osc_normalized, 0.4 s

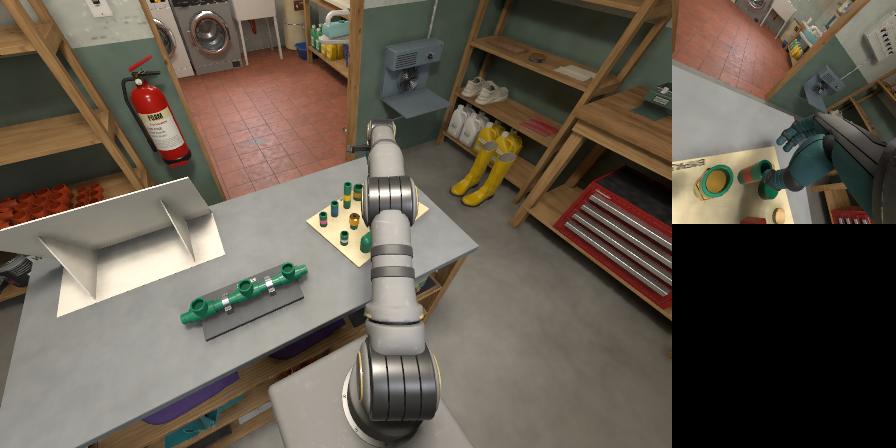R 626 -321 934, 0 1 -100, 83 -56 -1, 36, tips 13 15 104, 20 64 105, 5 64 105. Base. Camera 10 122 1511, 58 -30 -76, -46 -89 0

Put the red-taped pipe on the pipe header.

[-0.003, -0.005, -0.006, -0.011, -0.001, 0.000, 0.09, 0.000, 0.000, 0.000, 0.000, 0.000, 0.000, 0.000, 0.000, 0.000, 0.000, 0.000, 0.000]
